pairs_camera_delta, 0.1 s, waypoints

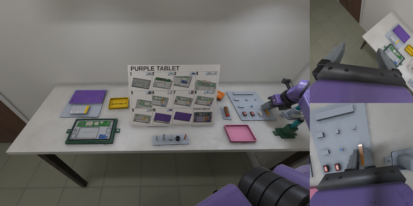R 614 21 771, -1 34 94, 100 -1 1, 19. L -548 94 255, -41 18 89, 77 -46 45, 94. Base. Head -26 46. Camera 601, 0 -70 -72

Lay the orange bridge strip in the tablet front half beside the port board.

R: position x=+0 y=+3 z=+3 rotation rx=+0.2 ry=-0.2 rz=+0.0 | L: position x=+0 y=+0 z=+0 rotation rx=+0.2 ry=-0.1 rz=+0.1 | base forward=+0 left=+0 turn_left=+0.0 | head pan=+0.7 tilt=-0.1
